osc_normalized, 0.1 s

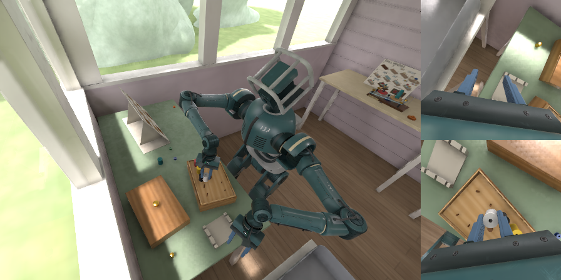R 404 23 141, 14 16 -98, 73 -68 0, 28. L 468 370 159, 37 11 -92, 30 -95 1, 56. Base. Camera 723 483 949, -41 -58 -70, -86 51 8

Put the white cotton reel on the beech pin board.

[0.028, 0.028, -0.019, 0.000, 0.000, 0.000, 0.99, 0.000, 0.000, 0.000, 0.000, 0.000, 0.000, -0.02, 0.000, 0.000, 0.000]
